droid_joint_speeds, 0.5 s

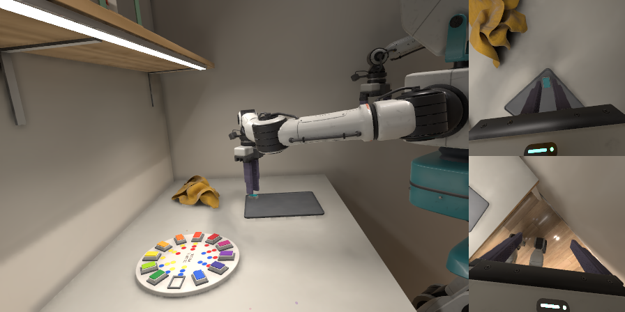R joints 152 26 -140 106 -39 71 -134, 407 -169 997, 0 0 -100, 0 -100 0, 128. L joints 82 40 -78 68 -98 94 48, 572 310 819, 0 0 -100, 35 -94 0, 28. Torso joints 269. Camera -257 863 1165, 84 -49 -21, -52 -85 -8

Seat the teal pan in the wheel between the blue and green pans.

[0.00, 0.00, 0.00, 0.00, 0.00, 0.00, 0.00, 0.00, -0.03, 0.01, 0.00, 0.00, -0.01, -0.03, 0.00, 0.78, 0.000]
